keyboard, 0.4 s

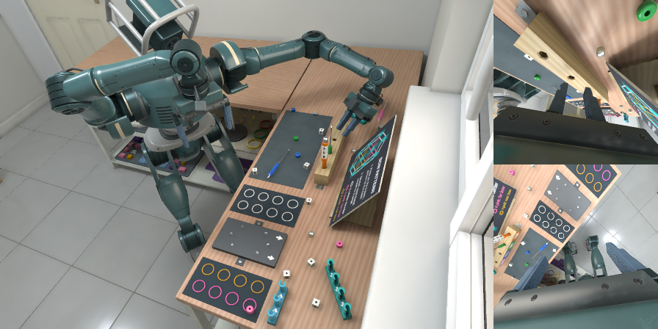R -173 538 688, 0 100 0, -88 0 -47, 110. L 233 787 945, -56 80 -20, 32 0 -95, 30. Base. Camera 1638, -9 69 72, 99 13 0

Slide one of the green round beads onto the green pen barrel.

L> d31 r9 w8 i1 e23 l14
